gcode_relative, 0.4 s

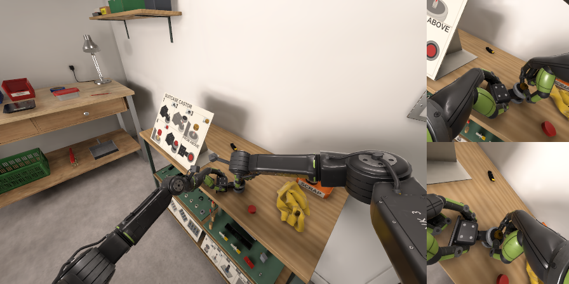R 586 -128 42, 0 0 -100, 89 -45 0, 13, tips 18 27 106, 17 67 108, 7 43 73, -10 40 65, -21 40 58. L 594 -55 29, -8 -83 -56, -99 11 -3, 45, tips 19 -17 124, 25 -78 125, 8 -77 125, -10 -43 56, -22 -41 51. Base. Camera 108 -2 575, 83 -2 -56, -3 -100 0

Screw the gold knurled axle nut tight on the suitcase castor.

T1 G91 G1 X-0.4 Y-0.6 Z-0.3 A-0.1 B-0.6 C40.1 S8.6
T1 M100 (thumb) 0.0 3.9 -0.6
T1 M100 (index) 0.5 -5.0 -1.5
T1 M100 (middle) 0.0 -0.1 1.2
T1 M100 (little) 0.0 -0.6 1.2
T2 G91 G1 X-0.2 Y-0.7 Z0.1 A0.0 B0.0 C0.0 S30.0
